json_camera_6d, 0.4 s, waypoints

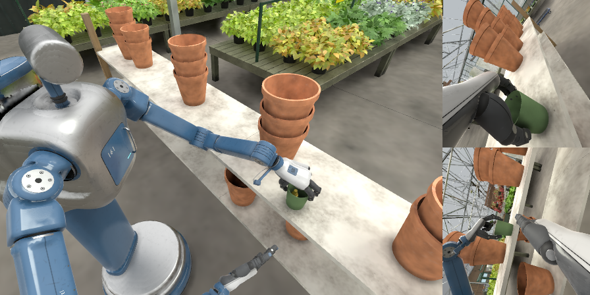R 93 378 948, 4 -86 51, 96 17 21, 40, tips 79 147 106, 38 200 143, 6 218 145, -25 206 138, -57 175 121. L 347 200 1029, 34 55 76, -84 -19 51, 92, tips 22 -9 177, 34 -120 178, 9 -124 178, -14 -60 82, -31 -59 74. Camera 1863, -3 -73 -68
{"right": {"position": [0.093, 0.378, 0.948], "rotation": [0.271, -0.477, -0.836, 0.962, 0.171, 0.215], "gripper": 0.040, "thumb": [0.079, 0.147, 0.106], "index": [0.038, 0.200, 0.143], "middle": [0.006, 0.218, 0.145], "ring": [-0.025, 0.206, 0.138], "little": [-0.057, 0.175, 0.121]}, "left": {"position": [0.347, 0.200, 1.029], "rotation": [-0.427, 0.810, -0.401, -0.838, -0.189, 0.511], "gripper": 0.092, "thumb": [0.022, -0.009, 0.177], "index": [0.034, -0.120, 0.178], "middle": [0.009, -0.124, 0.178], "ring": [-0.014, -0.060, 0.082], "little": [-0.031, -0.059, 0.074]}}

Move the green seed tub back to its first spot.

{"right": {"position": [0.093, 0.378, 0.948], "rotation": [0.274, -0.480, -0.833, 0.961, 0.164, 0.221], "gripper": 0.040, "thumb": [0.079, 0.147, 0.106], "index": [0.038, 0.203, 0.137], "middle": [0.006, 0.218, 0.145], "ring": [-0.025, 0.206, 0.138], "little": [-0.057, 0.174, 0.121]}, "left": {"position": [0.347, 0.171, 1.003], "rotation": [-0.427, 0.810, -0.402, -0.837, -0.186, 0.515], "gripper": 0.077, "thumb": [0.021, -0.016, 0.177], "index": [0.034, -0.117, 0.178], "middle": [0.009, -0.121, 0.178], "ring": [-0.015, -0.060, 0.082], "little": [-0.030, -0.058, 0.074]}}
